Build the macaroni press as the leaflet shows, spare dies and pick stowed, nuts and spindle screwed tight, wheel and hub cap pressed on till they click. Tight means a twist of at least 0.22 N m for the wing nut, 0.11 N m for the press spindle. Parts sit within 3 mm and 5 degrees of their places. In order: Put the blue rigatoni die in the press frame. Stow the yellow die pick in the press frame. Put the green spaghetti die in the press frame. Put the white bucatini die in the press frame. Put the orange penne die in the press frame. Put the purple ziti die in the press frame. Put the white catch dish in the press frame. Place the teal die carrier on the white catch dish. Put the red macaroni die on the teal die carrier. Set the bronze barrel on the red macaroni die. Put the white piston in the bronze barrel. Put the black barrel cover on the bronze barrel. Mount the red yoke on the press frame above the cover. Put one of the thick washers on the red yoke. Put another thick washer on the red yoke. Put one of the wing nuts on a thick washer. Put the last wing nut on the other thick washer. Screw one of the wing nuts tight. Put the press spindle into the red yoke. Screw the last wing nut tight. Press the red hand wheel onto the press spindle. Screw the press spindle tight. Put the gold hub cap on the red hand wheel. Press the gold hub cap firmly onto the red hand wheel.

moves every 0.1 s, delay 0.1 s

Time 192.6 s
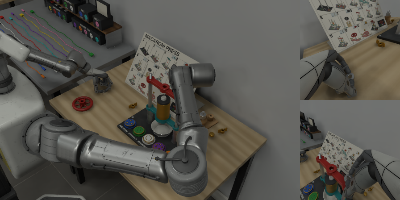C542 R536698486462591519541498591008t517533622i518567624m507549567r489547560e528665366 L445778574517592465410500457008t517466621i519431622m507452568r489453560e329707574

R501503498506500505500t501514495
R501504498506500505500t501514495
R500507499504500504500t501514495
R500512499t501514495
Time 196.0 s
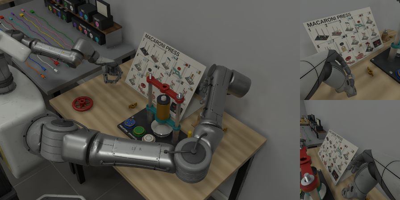C542 R564714493460591512518495598050t513517634i526584636m507583635r489543571e535680391 L464745557520592467414500449007t517464622i518431623m507452568r489453560e346703579

R533538509498489489500t500501500i500499500 L526457476t502487495
R530540509497490487500 L525457477t502485495i502515494
R525543508497493484500t500501500 L525455476t502485495
R520545507498497482500e497516517 L524454477500502500500
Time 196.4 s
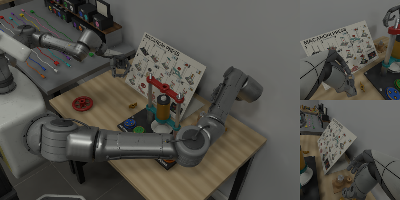C542 R579732497473596504501497600049t513518634i526583636m507583635r489543571e535687408 L476726547520592467415500448007t517464622i518431624m507452568r489453560e363696582

R519546507498502483500e496518511 L524455476500504500500
R520545509498506484500e496519513 L525456475500505499500t502488495i502513494
R519544510498508488500e495520519 L527460473500507499500t502492497i502509496
R517540509499507492500e493518523 L530465471500508500500t501494498i501507497
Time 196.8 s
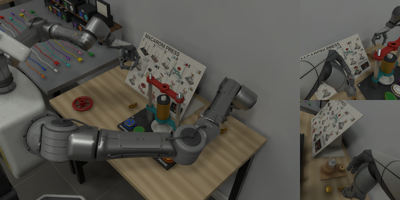C542 R589752501494600501505500600048t513518634i526583636m507583635r489543571e533695413 L487707536518592466412501453007t517464622i518431624m507452568r489453560e381685581

R510531506500505495500 L533471468500508500500
R503520502500502497500 L534476466500507499500
R499508499 L530485468500505499500t501493497i501508496
R498501499 L524494474500503499500t502492497i502509496
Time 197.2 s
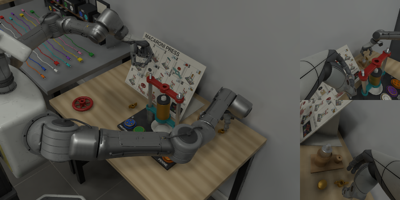C542 R593764503499600500510500600048t513518634i526583636m507583635r489543571e532699417 L502696522514592464407500464007t517464622i518431624m507452568r489453560e400679574

L513504486500502499500t502490496i502511495
L504510496t502491497i502510496
L499508500t501492498i501508497
L498503500t501494498i501507497
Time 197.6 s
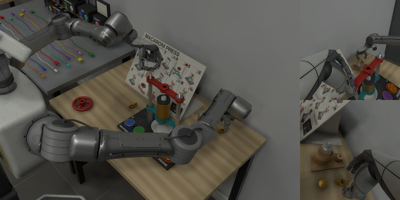C542 R594764503500600500510500599048t513518634i526583636m507583635r489543571e532699417 L507698516513592464406500466007t517464622i518431624m507452568r489453560e404681572

hold
hold
hold
hold
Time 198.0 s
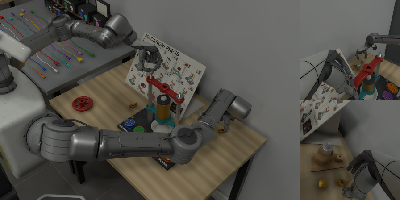C542 R594764503500600500510500599048t513518634i526583636m507583635r489543571e532699417 L507699516514592464406501466007t517464622i518431624m507452568r489453560e404681572

R497498500
R497497500 L497499501
R497497499
hold
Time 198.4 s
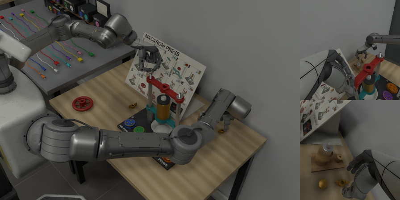C542 R593764503500600500510500599048t513518634i526583636m507583635r489543571e532699416 L507699517514592464406501466007t517464622i518431624m507452568r489453560e404681572

hold
hold
R498505500500501500500t500503500i500496500m500497500 L498500500497500499500
R498511500t501505500i500495500m500495500 L497500500495500498500
R498518500i500495500m500495500 L497502501493500498500
